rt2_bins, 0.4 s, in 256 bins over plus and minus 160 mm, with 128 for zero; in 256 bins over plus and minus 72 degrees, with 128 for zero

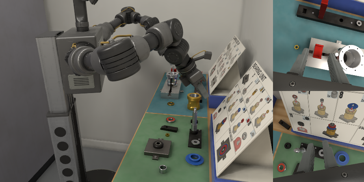R 549 -399 244, 54 7 -84, 14 -99 0, 19. L 564 324 173, 48 -15 -86, -30 -95 0, 42. Base. Camera 260 -1233 608, 3 93 -37, 100 -5 -4

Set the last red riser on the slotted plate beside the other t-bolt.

0 128 128 128 128 128 128 212 185 114 149 128 129 129 159 128 128 128
